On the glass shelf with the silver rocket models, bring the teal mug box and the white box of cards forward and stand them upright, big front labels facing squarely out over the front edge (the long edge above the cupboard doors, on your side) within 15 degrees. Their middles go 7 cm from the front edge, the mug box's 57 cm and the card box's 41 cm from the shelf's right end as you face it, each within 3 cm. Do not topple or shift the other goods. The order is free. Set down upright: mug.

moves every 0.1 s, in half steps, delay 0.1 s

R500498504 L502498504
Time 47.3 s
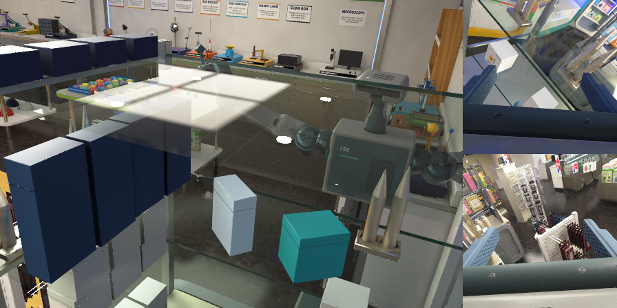C523 R452568557415509449451519585110e509608663 L756583408507536407413458477110e794612522

R500494504e500494500 L502494504e500494500
R502482504e500484500 L500484502e500484500
R502466502e500468500 L500466502e500466500
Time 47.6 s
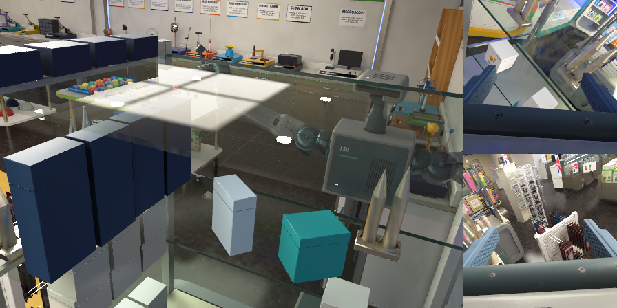C523 R452567557415509449451519585110e509607663 L756582408507536407413458477110e794611522

R502450502e502450500 L500450504e500450502
R500438502e510426506 L502436504e498426510
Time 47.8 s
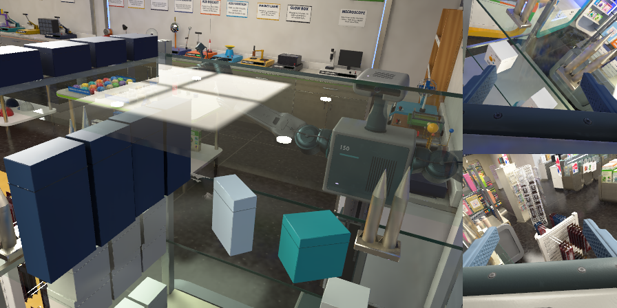C523 R452564557415509449451519585110e509603663 L756579407507536407413458477110e794607522

R500432504e514416507 L502432504e497416514
R500434504e514420507 L502432504e497418514
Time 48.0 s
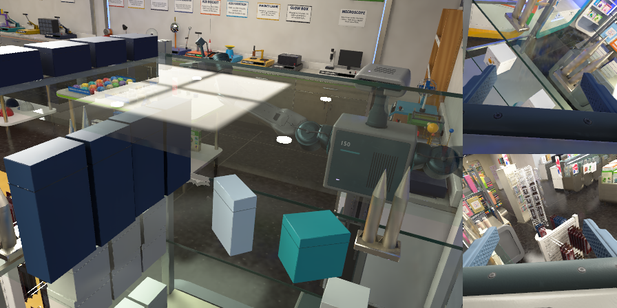C523 R452558557415509449451519585110e510596663 L756573408507536407413458476110e794600524

R502440504e506434504 L500438504e498434506
R502446502e500448500 L500444502e500446500
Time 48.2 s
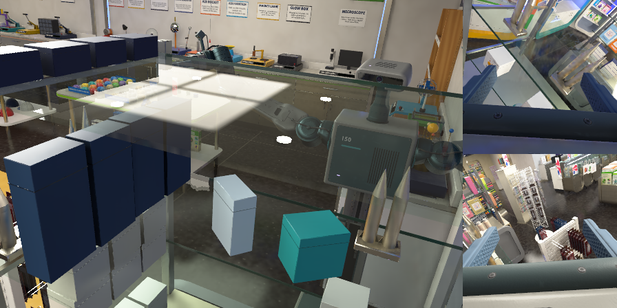C523 R452553557415509449451519585110e511590664 L756568408507536407413458477110e794593524

R500446502e498450500 L500446500e500448498
R500446502e498450500 L500446500e500450498
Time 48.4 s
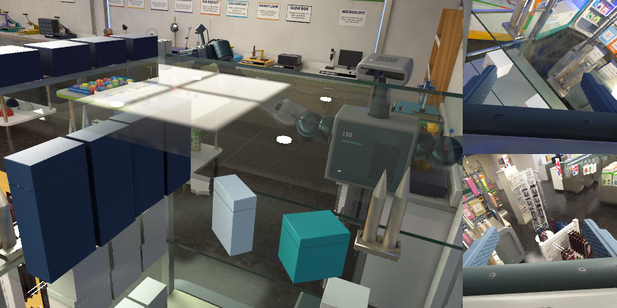C523 R452549557415509449451519585110e511586664 L756564408507536407413458477110e794589524

R500444502e498450500 L500446502e500450498
R502444504e498450498 L502444504e500452498
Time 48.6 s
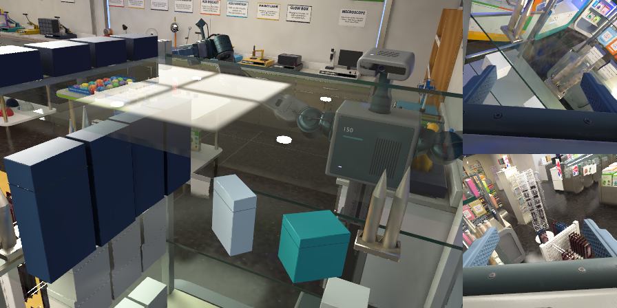C523 R452544557415510449451519585110e511581664 L756559407507536407413458477110e794584524

R502450506e490464494 L502450506e502466490
R502462504e484484491 L502462506e501484484
